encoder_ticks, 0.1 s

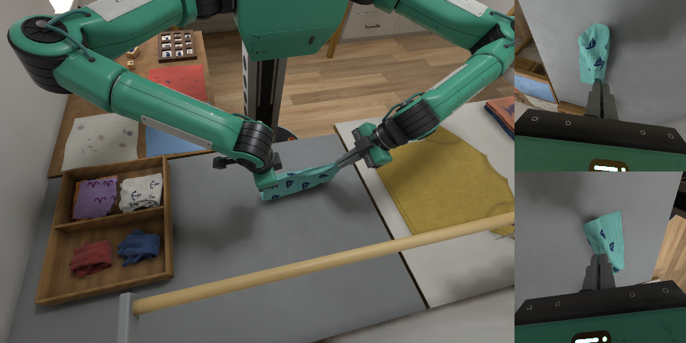R joints 97 45 -112 109 -75 64 -32, 518 -161 152, -14 25 -96, -99 0 15, 2. L joints 81 41 -93 108 -79 59 -27, 515 61 152, -13 -50 -85, 99 1 -15, 2. Torso joints 651. Base. Camera 826 -283 719, -50 15 -85, 24 97 3
3156,2559,779,3288,1196,2778,1688,2,2967,2515,985,3277,1153,2717,1744,2,651,0,0,2048

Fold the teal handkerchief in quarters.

3132,2539,778,3238,1199,2773,1663,4,2956,2496,973,3224,1174,2716,1703,2,651,0,0,2048
